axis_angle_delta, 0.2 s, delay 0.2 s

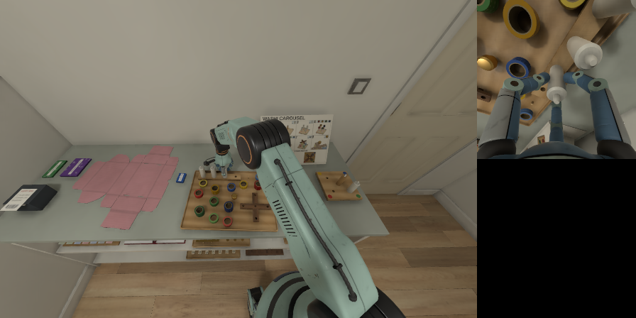R 597 205 73, 1 0 -100, 99 -11 1, 26, tips 0 -21 147, 18 11 147, -18 11 147. Base. Head -8 48. Camera 47 199 766, 67 -9 -74, -13 -99 0

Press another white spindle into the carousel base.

position: 0.0 0.0 0.0; gripper: 0.7; thumb: 0.0 2.1 -1.1; index: -2.4 -1.5 -1.6; middle: 2.6 -1.4 -1.7
base: 0.0 0.0 0.0
